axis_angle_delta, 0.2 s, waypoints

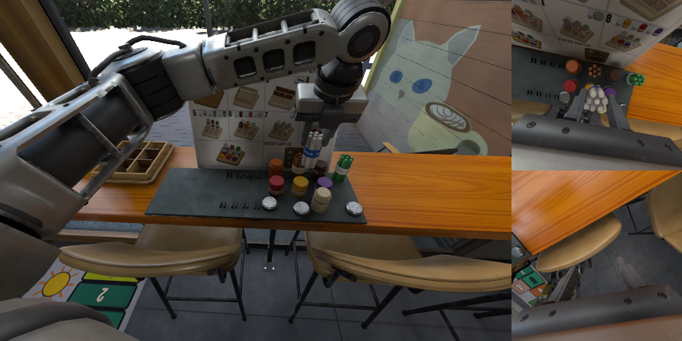R 422 -416 184, 0 0 -100, 0 -100 0, 70. L 491 2 180, 26 6 -96, 23 -97 0, 36. Base. Head 17 43. Camera 120 25 411, 70 22 -68, 29 -96 0

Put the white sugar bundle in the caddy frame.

right position: 0.0 0.0 0.0; rotation: -0.82 -0.54 -0.20 0.1
left position: -1.2 6.2 -0.1; rotation: 0.07 0.12 0.99 5.1; gripper: 2.6
base: 0.0 0.0 0.0
head: -0.1 0.0
